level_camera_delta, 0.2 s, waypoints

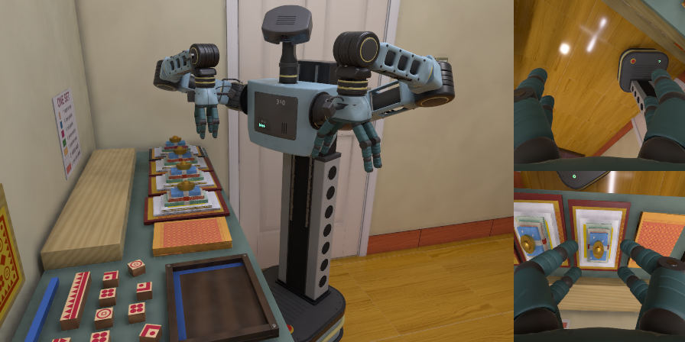R -150 267 1086, 0 100 0, 31 0 -95, 46, tips 19 -31 131, 19 31 131, -19 31 131, -19 -31 131. L 194 237 749, 0 100 0, -71 0 71, 112, tips 19 66 131, 19 -66 131, -19 -66 131, -19 66 131. Base. Camera 472, 0 34 94, 100 -1 0

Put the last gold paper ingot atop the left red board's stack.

done
